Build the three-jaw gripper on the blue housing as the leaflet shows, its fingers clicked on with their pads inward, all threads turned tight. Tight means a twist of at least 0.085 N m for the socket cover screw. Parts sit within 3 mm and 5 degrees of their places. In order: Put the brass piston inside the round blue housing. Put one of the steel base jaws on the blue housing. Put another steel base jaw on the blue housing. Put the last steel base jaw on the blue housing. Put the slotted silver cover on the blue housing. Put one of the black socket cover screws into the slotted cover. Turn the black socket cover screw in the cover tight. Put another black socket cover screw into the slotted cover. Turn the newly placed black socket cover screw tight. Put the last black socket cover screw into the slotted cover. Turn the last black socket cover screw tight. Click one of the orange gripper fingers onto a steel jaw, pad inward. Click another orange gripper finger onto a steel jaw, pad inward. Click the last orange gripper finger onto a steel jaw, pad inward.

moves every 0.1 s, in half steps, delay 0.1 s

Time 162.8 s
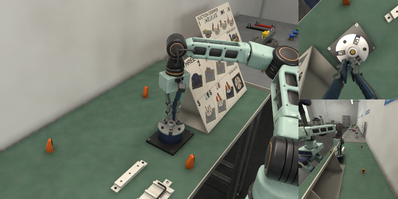C533 R523658470500600499407500464008e609598460

R501500502502600499500
R501500502500604500500
R501500502499604498500e502468487
R501500502499602498500
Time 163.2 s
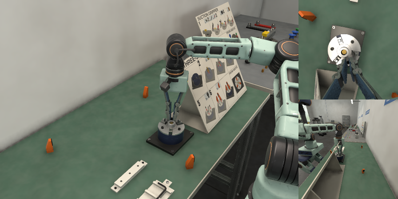C533 R522658470500600499408500539008e609592457

R501500502500602497500
R503500503502604499500e497464484
R503500503502604499500
R504500502500602497500
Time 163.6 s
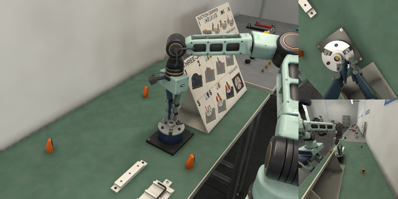C533 R522658471500600499463501593008e608584454

R504502502500604497500e492464481
R504502502500604497500
R504502502500604497500
R503502500500604497500
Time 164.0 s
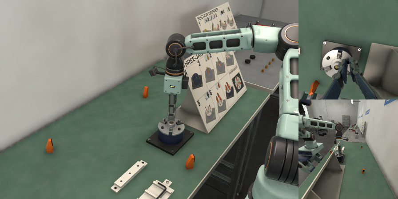C533 R522658471500600499529501596008e607578451

R503502500500604497500e486462475
R503502500499596498500
R503502500499560498500
hold
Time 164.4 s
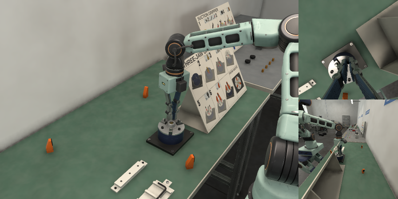C533 R522658471500600499587501550008e604569445

hold
hold
R503502500500500500510
R503502500500500500505
hold
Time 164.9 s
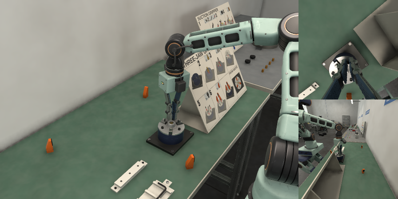C533 R522658471499600499587501549010e604568444

hold
R499496498499500498503
R500484500
R498478501500476500500
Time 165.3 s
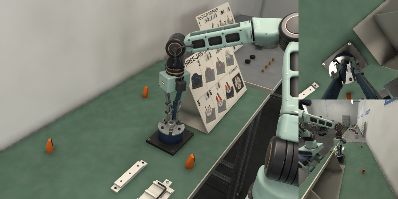C533 R523657471500600499588500548016e604568444

R499486498501434502500
R500496500500406500500e515536527
R500498500500400500500
R499500498500400500500
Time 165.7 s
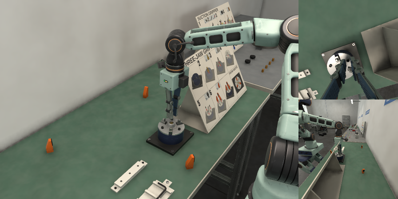C533 R523655471500600499551501586016e606574448

R500502497501398502500e511542525
R499500498501396502500
R500500500500396500500
R500500500500398500500
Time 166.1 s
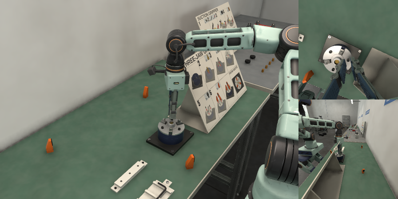C533 R523655471500600500486500599016e608580452

R500502500500400500500e504542520
R500500500500398500500
R500500500500398500500
R500500500500398500500e502536514
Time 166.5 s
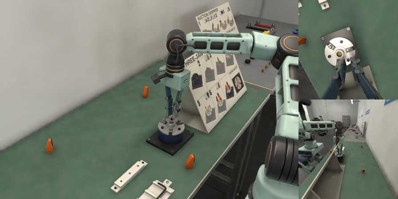C533 R523655471500600500420500560016e609589456

R502500499500398500500
R500500500500398500500
R500500500500396500500e495532512
R500508500500420500500
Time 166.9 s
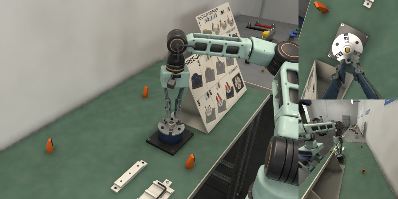C533 R523654471500600500401500486016e609596459

R502522499500464500500
R500522500500492500500
R500514500
R500504500500500500484
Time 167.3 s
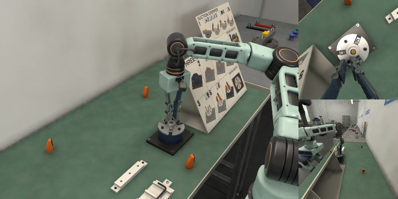C533 R523658471500600499413500451016e609601461

hold
hold
hold
hold
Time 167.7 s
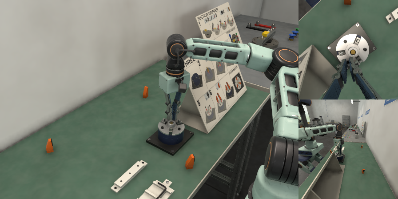C533 R523658470500600499413500451009e609601461

hold
R501500502500524500500
R501500502499566498500e499484496
R501500502500594497500
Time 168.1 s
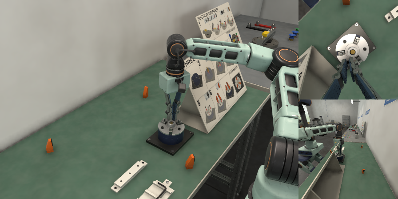C533 R523658470500600499407499464008e609600460

R501500502500602497500e498472491
R501500502502604499500
R501500502500604500500
R501500502499604498500e500468487
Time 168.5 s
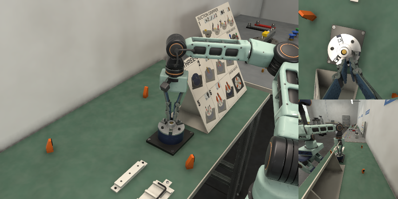C533 R522658470500600499408500539008e609593458

R501500502500602497500
R501500502500602497500e497464484
R501500502502604499500
R501500502502604499500e496464483
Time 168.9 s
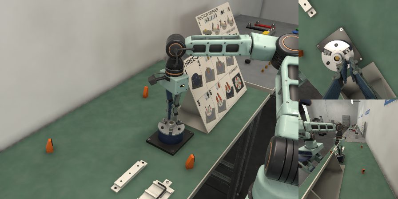C533 R522658471500600499453501589008e608587455

R501500502500602497500
R501500502499602498500
R501500502502602499500e492460478
R501500502502604499500
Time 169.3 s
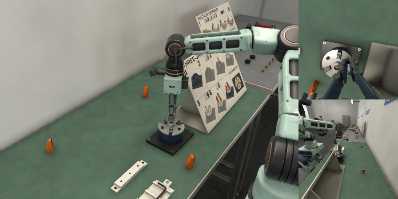C533 R522658471500600499539501592008e607577450

R501500502499604498500
R501500502499578498500
R501500502502536499500
hold
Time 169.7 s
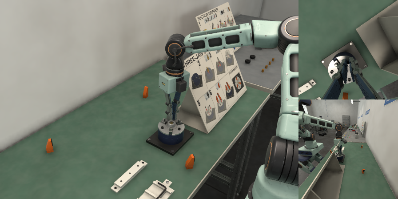C533 R522659471500600499585501552008e605571446

hold
R501500502500500500510
R501500502500500500505
hold
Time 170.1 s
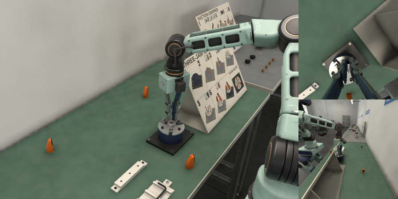C533 R523658471500600499588501548015e605570446

hold
R500498500
R500486500
R500476500500492500500e502500499
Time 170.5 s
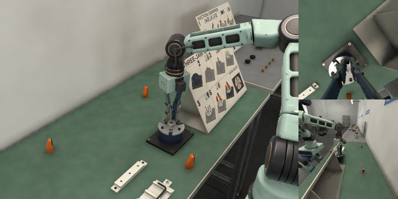C533 R523658471500600499587500549014e605570445

R499480498500456500500e506516510
R500492500500418500503e511532522
R500498500500402500503e511540525
R499500498500398500500
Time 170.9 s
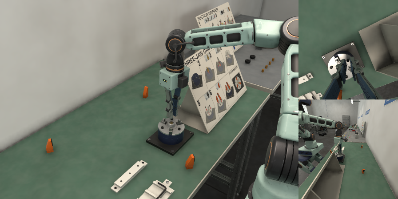C533 R523654471500600499560500580017e607575449

R499500498500396500500
R500500500500398500500
R502502499500396500500e507542523
R499502498501398502500
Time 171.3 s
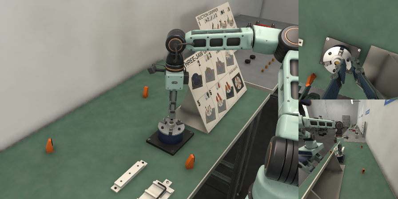C533 R523654471500600499495501600017e608581452

R499502498500398503500
R502500499500398500500e502538517
R503500500500398500500
R500500500500398500500
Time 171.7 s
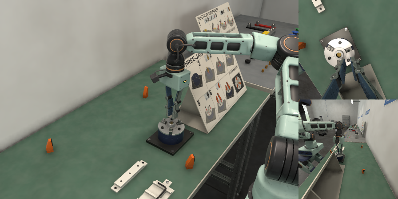C533 R523655471500600500426500567017e609590457

R500500500500398500500e496534514
R500500500500400500500
R500502500500396500500
R500502500500404500500e498504501
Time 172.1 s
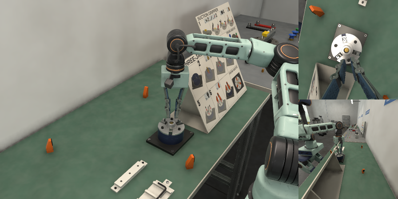C533 R523655471500600499400500496017e609597459

R500514500500442500500
R502524499500480500500
R500520500
R500508500500500500484
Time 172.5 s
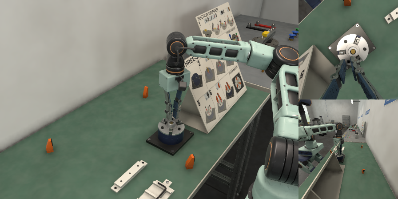C533 R523658470500600499413500451017e609600460

hold
R500500500
hold
hold
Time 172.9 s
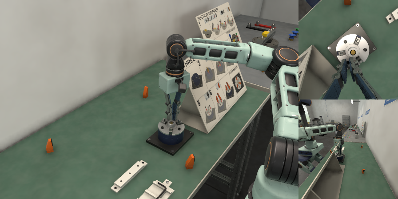C533 R523659470500600499413500451009e609600460

hold
R501498502500508500500
R501500502500544500500
R501500502502582499500
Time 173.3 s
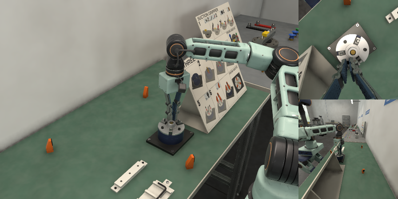C533 R523659470500600499412500453008e609600460

R501500502502600499500
R501500502502604499500
R501500502499606498500e497466487
R501500502499604498500
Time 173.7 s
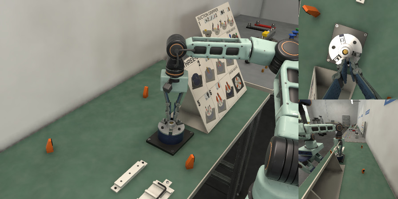C533 R522659470500600499405500530008e609591457

R501500502500604497500
R501500502500604497500e496462483
R503500503500602497500
R503500503502602499500e494464481
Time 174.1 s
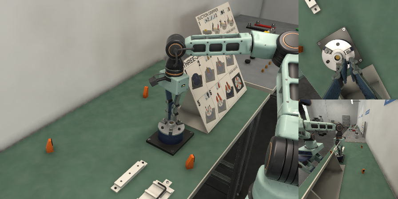C533 R522659471500600499454501589008e608582453

R503500503502604499500
R504500502500604497500
R504500502500604497500e488460476
R504500502500602497500
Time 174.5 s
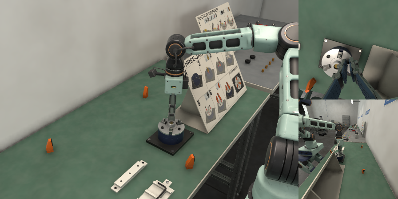C533 R522659471500600499530501595008e606574448

R504500502500602497500
R503500500500596497500
R503500500500560497500
R503500500502522499500e497496497
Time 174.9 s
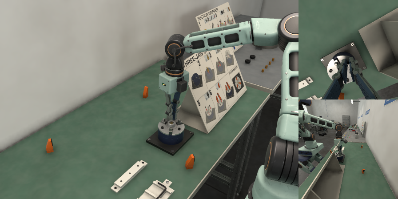C533 R522659471500600499585501552008e603567443

hold
hold
R503500500499500498510
R503500500499500498505
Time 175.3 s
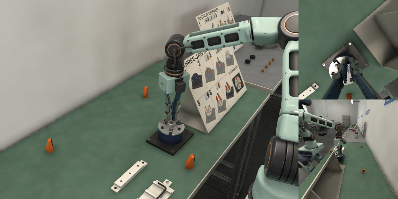C533 R522659471500600500587500549008e603567444

hold
hold
R500496500
R500486500
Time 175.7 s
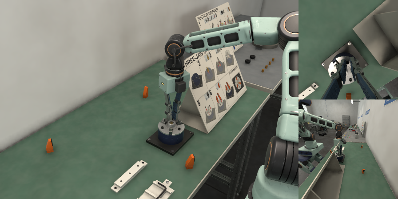C533 R523659471501600499587500548014e603567444

R498476501500492500500
R500480500500456500500
R500492500501418502503
R500498500498400501500
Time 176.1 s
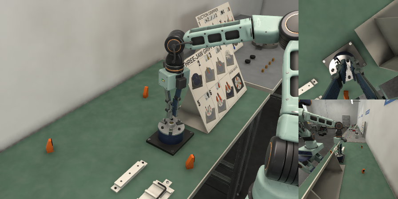C533 R523655471501600499579500561014e604567444

R499500498500398500500
R499500498500398500500e513544528
R500500500500398500500
R500502500498398501500
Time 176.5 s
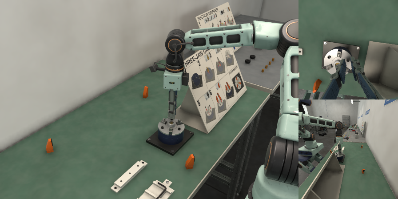C533 R522654471500600499505500600017e607578451

R499502498498398501500
R502500499501398502500
R500500500501398502500e504540520
R500500500500398500500
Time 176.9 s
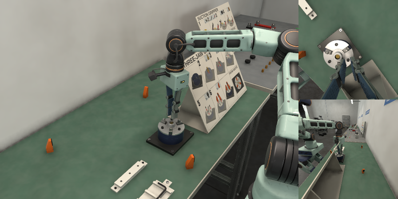C533 R523655471500600499440501580017e609584454

R500500500500398500500
R502500499500398500500e500536516
R502500499500400500500
R500502500500398500500
